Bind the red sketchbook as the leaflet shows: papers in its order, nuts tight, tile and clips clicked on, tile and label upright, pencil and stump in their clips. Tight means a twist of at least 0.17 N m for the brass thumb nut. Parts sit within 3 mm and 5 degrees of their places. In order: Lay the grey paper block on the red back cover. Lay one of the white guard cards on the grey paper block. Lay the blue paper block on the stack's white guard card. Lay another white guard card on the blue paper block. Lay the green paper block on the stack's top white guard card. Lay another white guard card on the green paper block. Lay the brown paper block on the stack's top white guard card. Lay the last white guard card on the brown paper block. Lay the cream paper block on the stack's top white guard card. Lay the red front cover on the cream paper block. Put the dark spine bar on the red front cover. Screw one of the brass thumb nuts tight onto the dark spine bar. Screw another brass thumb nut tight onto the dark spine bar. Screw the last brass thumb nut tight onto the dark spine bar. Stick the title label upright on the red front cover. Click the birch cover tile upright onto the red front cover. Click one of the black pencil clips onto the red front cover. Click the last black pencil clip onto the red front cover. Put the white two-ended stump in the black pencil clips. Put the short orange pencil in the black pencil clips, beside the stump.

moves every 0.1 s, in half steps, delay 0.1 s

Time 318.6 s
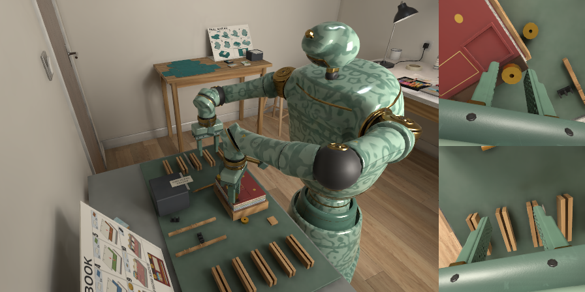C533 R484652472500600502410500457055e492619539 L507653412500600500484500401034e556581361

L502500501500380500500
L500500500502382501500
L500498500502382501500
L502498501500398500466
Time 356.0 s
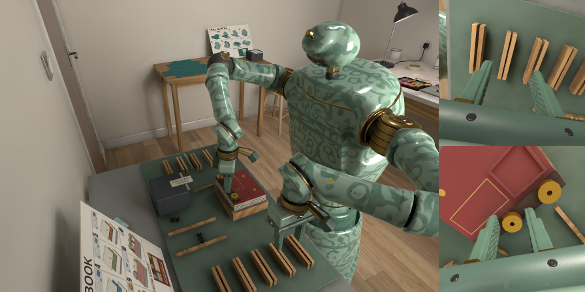C533 R502655425499600502512502401034e496572491 L539645362500600500410500457050e605592332

R500498500500382500500e485536508
R499498502500382500500
R501500503502382501500
R502500501502382501500
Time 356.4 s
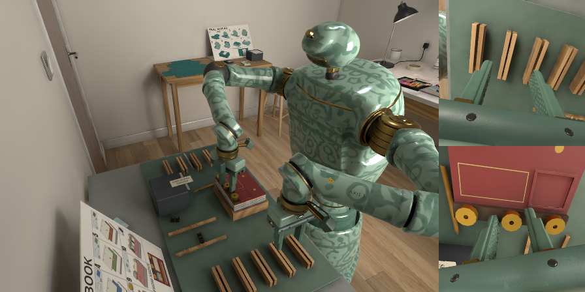C533 R502655425499600502584502446034e493581494 L539645362500600500410500457050e605592332

R500500500500380500500
R499500502500382500500
R499500502502382501500
R500500500502382501500
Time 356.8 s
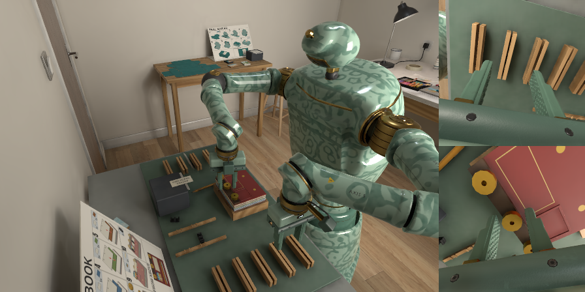C533 R501655425499600502598501522034e491588495 L539645362500600500410500457050e605592332

R500500500502380501500
R499500502502382501500
R501498503500382500500
R502498501500382500500
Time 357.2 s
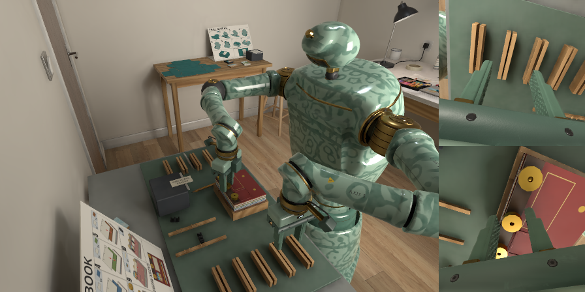C533 R501655425499600502533498594034e490598496 L539645361500600500410500457050e605592332

R502500501502382501500
R500500500502380501500
R500500500500380500500
R499500502500382500500e508544497
